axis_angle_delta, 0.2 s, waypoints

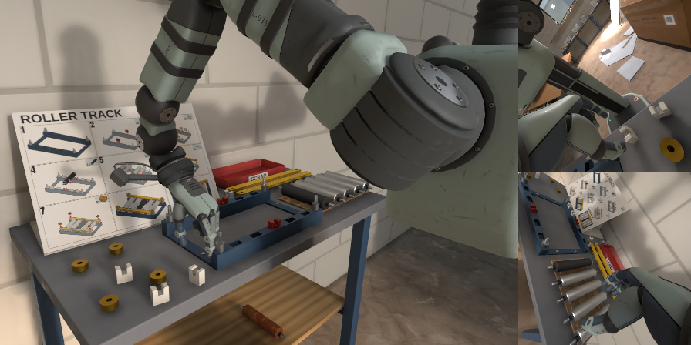R 400 -340 184, -1 1 -100, 91 42 0, 59, tips 13 4 104, 18 76 105, 3 75 105, -10 76 102. L 389 229 74, 0 0 -100, 98 20 0, 31, tips 13 -9 104, 13 -69 105, 5 -36 62, -8 -34 55. Base. Camera -71 536 375, 68 -67 -29, -70 -71 2

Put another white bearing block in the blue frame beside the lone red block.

right position: 0.0 0.0 0.0; rotation: -0.47 -0.76 -0.46 0.4; gripper: 6.0; thumb: 0.0 0.0 0.0; index: 0.0 0.0 0.0; middle: 0.0 0.0 0.0; ring: 0.0 0.0 0.0
left position: -0.1 0.0 -2.1; rotation: 0.66 -0.12 0.74 0.1; thumb: 0.0 0.0 0.0; index: 0.0 0.0 0.0; middle: 0.0 0.0 0.0; ring: 0.0 0.0 0.0
base: 0.0 0.0 0.0
